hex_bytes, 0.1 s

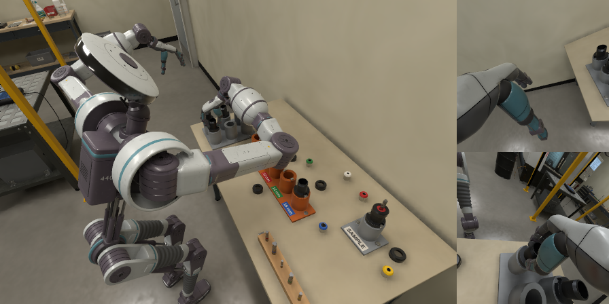R -164 790 1096, 0 100 0, -99 0 15, 32, tips 21 32 153, 34 84 154, 9 83 154. L -394 586 1423, 0 100 0, -75 0 -66, 119, tips 22 14 152, 30 -130 154, 6 -130 154. Camera 916, -7 68 73, 99 10 0

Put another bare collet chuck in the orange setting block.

8018047EE800800800DE68008008008008008008008008007FF801800800800800000800800800800800800800800800
